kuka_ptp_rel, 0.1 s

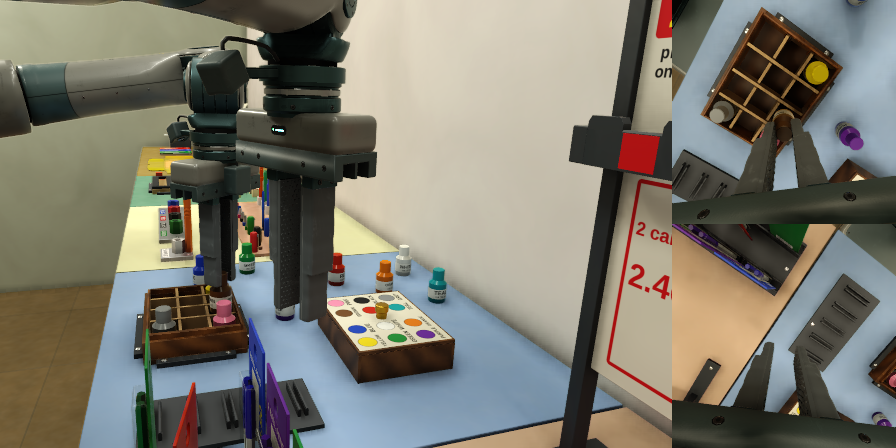R joints 113 49 -102 111 -75 90 -150, 554 -269 168, 0 0 -100, -50 87 0, 26. L joints 99 20 -94 115 -82 86 -129, 490 17 93, -1 0 -100, 68 73 0, 19. Torso joints 613. Base. Camera 476 -702 353, 24 94 -25, 97 -24 3

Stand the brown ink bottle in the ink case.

L: PTP_REL {A1 -0.58, A2 -0.05, A3 -0.36, A4 0.02, A5 -0.74, A6 -0.29, A7 0.09}
L: GRIP(0.0)
